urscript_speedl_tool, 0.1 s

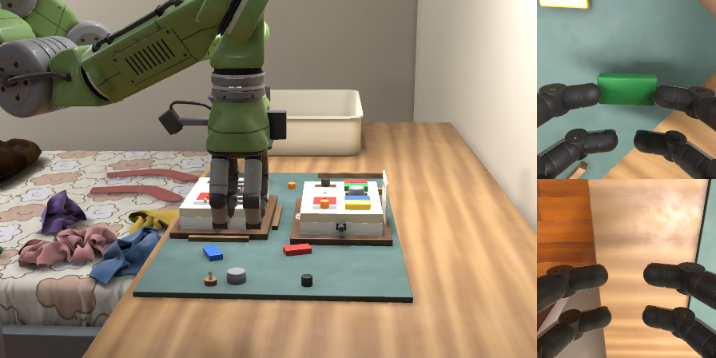R -36 280 813, 0 100 0, 8 0 100, 24, tips 18 -20 130, 18 20 130, -18 20 131, -18 -20 131. L -43 359 1502, 1 100 0, -52 0 85, 35, tips 18 26 131, 18 -25 131, -18 -14 127, -18 14 127. Base. Camera 430, 0 27 96, 100 2 0

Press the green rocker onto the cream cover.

speedl(in_tool([0.000, 0.000, 0.000, 0.00, 0.00, 0.00]), a=5) # right
rq_move(207) # right
set_thumb([0.000, 0.000, 0.000]) # right
set_index([0.000, 0.000, 0.000]) # right
set_middle([0.000, 0.000, 0.000]) # right
set_ring([0.000, 0.000, 0.000]) # right
speedl(in_tool([0.130, -0.155, -0.031, -0.01, 0.03, -1.03]), a=5) # left
rq_move(214) # left
set_thumb([0.000, 0.000, 0.000]) # left
set_index([0.000, 0.021, -0.010]) # left
set_middle([0.000, 0.013, -0.004]) # left
set_ring([0.000, -0.009, -0.003]) # left
set_base([0.000, 0.000, 0.00])
